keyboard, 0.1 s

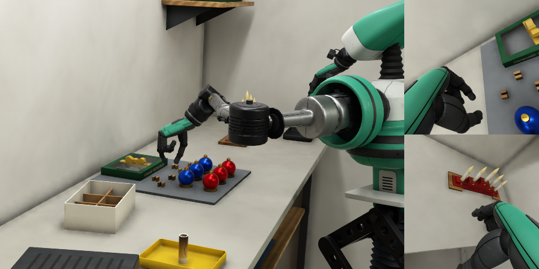R 449 372 2211, 0 100 0, -65 0 76, 96, tips 15 -12 123, 21 106 124, 4 106 125, -13 107 122, -28 104 102. L -73 498 1775, -5 100 -1, 100 5 -5, 10, tips 15 -29 125, 16 -65 125, 6 -44 74, -10 -40 66, -21 -39 59. Base. Camera 609, 1 23 97, 100 -4 0

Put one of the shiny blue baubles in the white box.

L> d5 w5 e4
